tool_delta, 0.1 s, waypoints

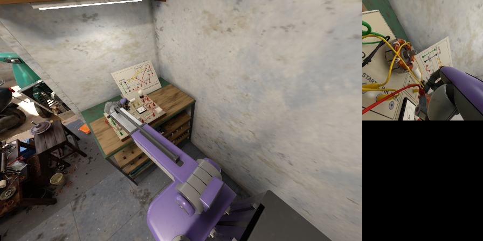R -421 686 721, 41 83 38, -46 -17 87, 0, tips 18 40 103, 19 61 104, 7 32 70, -8 28 64, -17 31 56. Base. Head -42 50. Camera 1673, 0 76 65, 100 0 0

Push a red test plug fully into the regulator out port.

R479512465505513527500t501506497i501493496m500500500r500500499l501500501 B500500500
